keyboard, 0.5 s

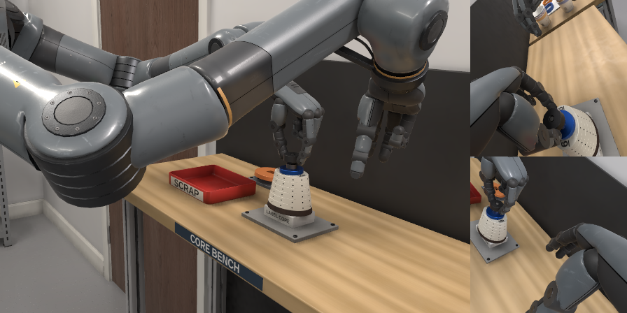R 191 171 658, -14 99 9, 48 -1 88, 91, tips 17 -7 123, 28 100 125, 6 101 125, -13 40 67. L 113 216 853, 0 100 0, -81 0 58, 14, tips 14 -25 123, 25 -65 125, 6 -44 64, -13 -42 57. Base. Camera 1210, 1 25 97, 100 -2 0

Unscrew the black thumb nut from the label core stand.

R> x1 L> a2 r1 w1 q36 x13
